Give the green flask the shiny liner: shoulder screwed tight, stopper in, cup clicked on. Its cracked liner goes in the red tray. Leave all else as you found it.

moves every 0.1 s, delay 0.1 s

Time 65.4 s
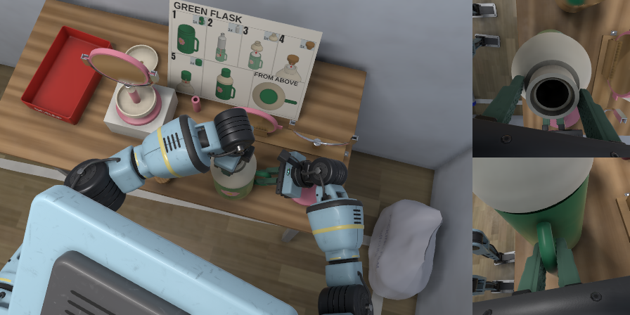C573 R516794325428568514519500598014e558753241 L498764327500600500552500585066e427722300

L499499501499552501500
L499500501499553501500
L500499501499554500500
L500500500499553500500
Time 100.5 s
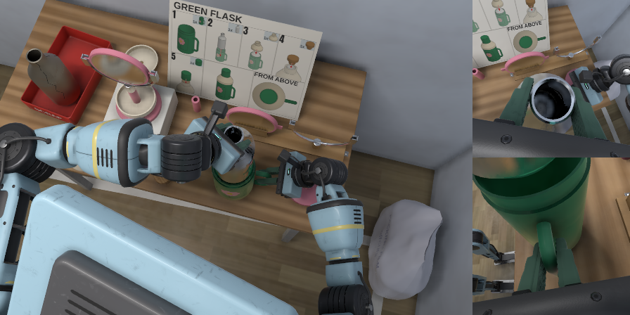C573 R516794325428568514519500598014e559753241 L501727329546577545570500429044e400699310

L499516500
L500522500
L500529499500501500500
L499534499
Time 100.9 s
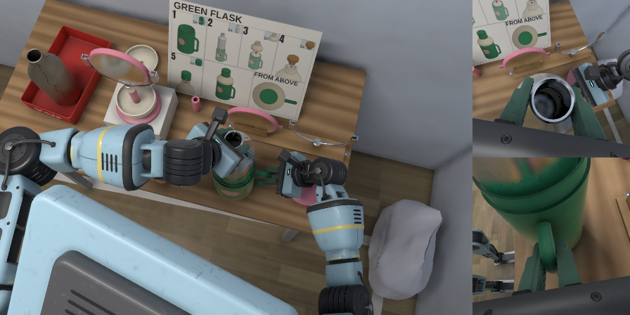C573 R516794325428568514519500598014e559753241 L501735329546577545570499429044e400702310

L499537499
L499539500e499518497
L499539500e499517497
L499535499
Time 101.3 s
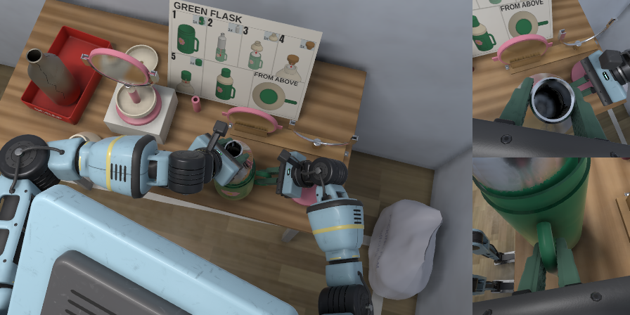C573 R516794325428568514519500598014e559753241 L501754329546577545570499429044e398713308

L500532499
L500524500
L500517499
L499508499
